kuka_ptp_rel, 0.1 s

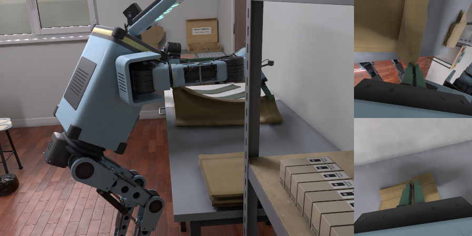R joints 124 23 -95 70 59 -95 75, 690 -256 97, 30 -48 -82, -53 -80 28, 8. L joints 90 18 -49 128 -88 91 -106, 315 -29 160, -28 -60 -75, -32 -69 66, 5. Torso joints 329. Base. Camera -410 -1437 570, 43 84 -34, 88 -47 -5

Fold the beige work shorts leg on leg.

R: PTP_REL {A1 -0.49, A2 -0.85, A3 -0.12, A4 -1.07, A5 -0.20, A6 0.02, A7 0.12}
R: GRIP(7.8)
L: PTP_REL {A1 -1.11, A2 1.44, A3 -0.15, A4 0.29, A5 -0.43, A6 -0.02, A7 -1.48}
L: GRIP(6.8)
